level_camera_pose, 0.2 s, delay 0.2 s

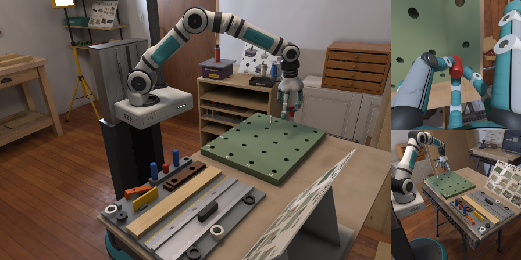R 408 530 1207, 13 99 -2, 94 -13 -30, 17, tips 0 -17 146, 99 -32 141, 10 13 146, -9 12 146, -99 -32 141. Base. Camera 1523, -2 46 89, 100 5 0
R602632552513599498594487470017t500500500i500500500m500500500r500500500l500500500 B500500500

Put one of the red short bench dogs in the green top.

R610643557501600499597498476001t500520488i501500500m489483489r510486490l499500500
